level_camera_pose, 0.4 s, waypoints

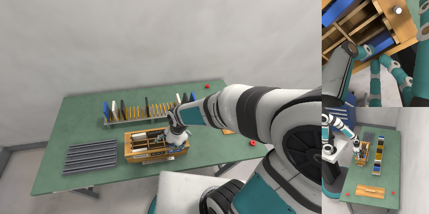R 68 683 302, 1 100 2, 20 2 -98, 14, tips 0 -15 146, 94 -30 144, 8 12 147, -9 12 146, -89 -29 145. Base. Camera 826, 0 79 62, 100 0 0
R517671326501600502520502402014t500500500i500500500m500500500r500500500l500500500 B500500500

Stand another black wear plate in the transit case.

R517671326501600502520502402023t500496500i515495489m504504500r497504500l479493487
